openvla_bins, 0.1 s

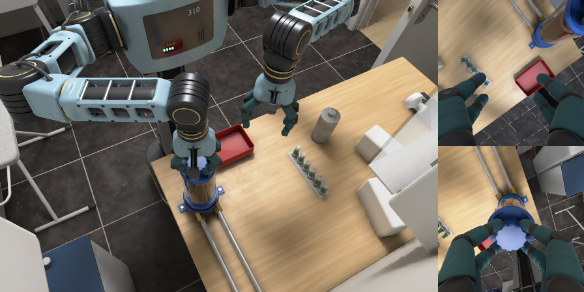R -49 39 685, 0 51 86, -100 5 -3, 23, tips 20 -19 130, 19 20 130, -19 21 130, -19 -20 130. L 112 -57 712, -4 64 77, -97 -20 11, 74, tips 19 45 131, 19 -45 131, -19 -45 131, -19 45 131. Base. Camera 830, 1 -52 -86

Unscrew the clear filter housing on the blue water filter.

128 128 128 128 105 89 18 128 128 128 128 128 128 128 128 128 128 128 128 128 128 128 128 128 128 169 128 128 128 128 128 128 128 128 128 128 128 128 128 128 128
